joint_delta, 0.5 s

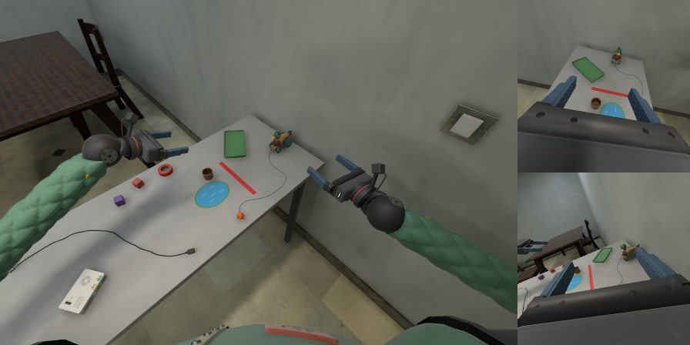R joints -11 58 -20 140 -20 -23 -108, 578 -231 1056, 87 48 -7, 47 -88 -11, 110. L joints 13 53 -20 124 -113 42 -12, 704 243 1057, 61 -66 -43, -74 -67 -3, 94. Torso joints 796. Camera 135 -3 1551, 65 -3 -76, -5 -100 0

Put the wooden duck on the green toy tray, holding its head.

R499501501502500500500500 L665376367438374698584492
